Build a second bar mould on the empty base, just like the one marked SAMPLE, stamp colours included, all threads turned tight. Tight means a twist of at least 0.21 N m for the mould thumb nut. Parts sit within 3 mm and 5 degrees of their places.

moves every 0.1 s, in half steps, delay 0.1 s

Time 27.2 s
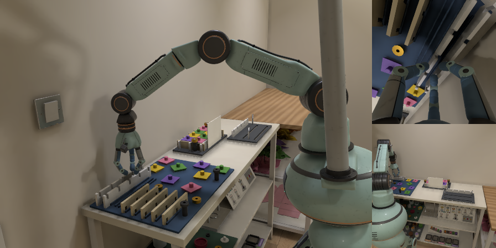C516 R446612507500600500412500548024t500480646i518510646m483510646e522508501

R500502500
hold
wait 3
R500506500
R500512500
R498518499
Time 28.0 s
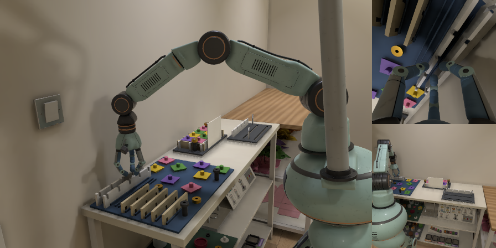C516 R446613507500600500412500548024t500480646i518510646m483510646e522509501

R498522499t500505500i496498500m504498500
R500520500
R500514500i496498500
Rt500505500i496497500m504498500
R500502500t500505500i496497500m504498500
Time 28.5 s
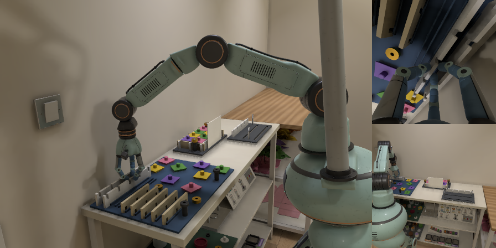C516 R446618506500600500412500548016t500485646i514509647m486508646e521511501

Rt500501500i496497500
Rt500499500i495497500m499500500
Ri495496499
Ri494496499
Ri494496499
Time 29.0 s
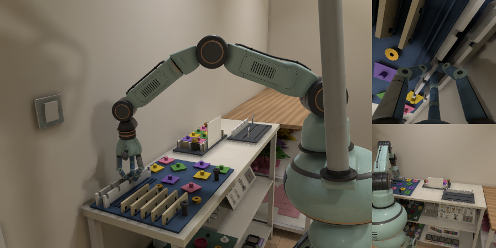C516 R446618506500600500412500548012t500485647i510507647m488508647e521511501

Rt500501499
Rt500513494i486491490m514492492
Rt500525486i474484477m528484480
Rt500532478i467479464m534480469
R500492500t500530479i470479467m530482472
